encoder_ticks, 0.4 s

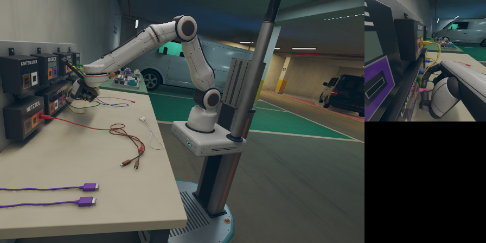R joints 2 29 101 -88 70 145, 693 -233 908, 49 -33 -81, -39 -91 13, 0, tips 23 53 155, 36 78 157, 9 64 88, -14 62 79, -31 60 72. Torso joints 448. Base. Camera 691 813 1210, -50 -81 -31, -86 47 18
2075,2378,3203,1047,2840,3703,0,23,53,155,36,78,157,9,64,88,-14,62,79,-31,60,72,448,0,0,2048

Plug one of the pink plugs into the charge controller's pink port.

2074,2378,3203,1047,2840,3702,0,26,65,149,29,66,150,9,64,89,-14,62,78,-32,60,71,448,0,0,2048
